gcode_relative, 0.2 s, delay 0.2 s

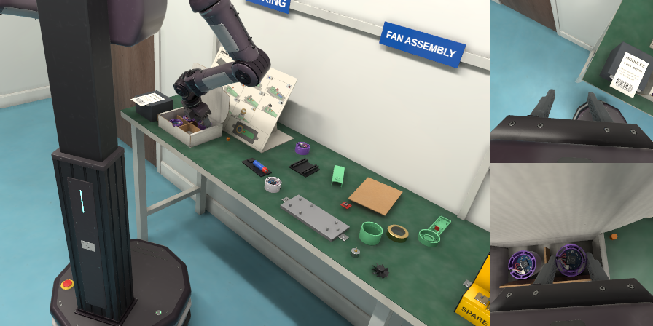R 410 -157 40, 39 -23 -89, -51 -86 0, 52. L 408 281 168, 38 -5 -92, -13 -99 0, 61. Base. Camera -1015 -651 829, 83 18 -53, 27 -96 9

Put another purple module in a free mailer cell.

T1 G91 G1 X0.4 Y-0.3 Z-0.6 A0.0 B0.0 C0.0 S42.5
